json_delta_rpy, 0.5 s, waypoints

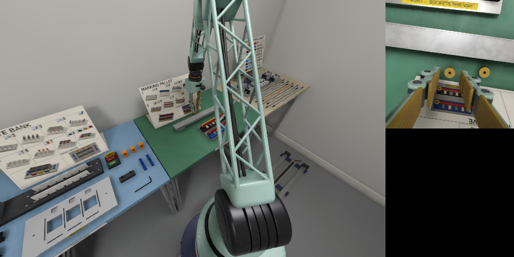R 735 -363 67, -1 0 -100, 0 100 0, 42. Camera 46 162 717, 56 -41 -72, -59 -81 0

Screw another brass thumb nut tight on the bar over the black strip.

{"arm": {"position": {"x": -0.2, "y": 0.3, "z": -39.2}, "rotation": {"roll": 0.0, "pitch": -0.5, "yaw": -0.2}}}
